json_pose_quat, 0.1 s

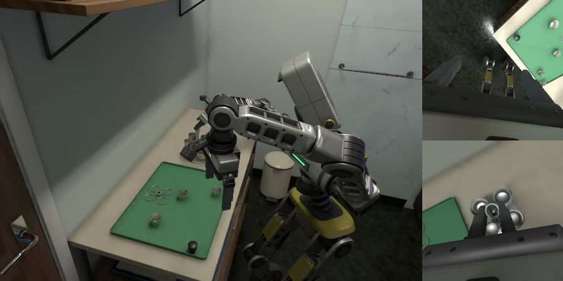R 325 -538 179, 38 -45 -81, -76 -65 0, 23. L 494 176 402, 0 0 -100, 0 -100 0, 110. Base. Camera 706 674 869, -30 -80 -52, -94 33 5
{"right": {"position": [0.325, -0.538, 0.179], "rotation": [0.130, 0.865, -0.395, 0.281], "gripper": 0.023}, "left": {"position": [0.494, 0.176, 0.402], "rotation": [0.000, 1.000, 0.000, 0.000], "gripper": 0.110}, "base": [0.000, 0.000, 0.000]}

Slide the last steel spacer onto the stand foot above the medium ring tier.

{"right": {"position": [0.325, -0.537, 0.156], "gripper": 0.013}, "left": {"position": [0.495, 0.176, 0.402]}}
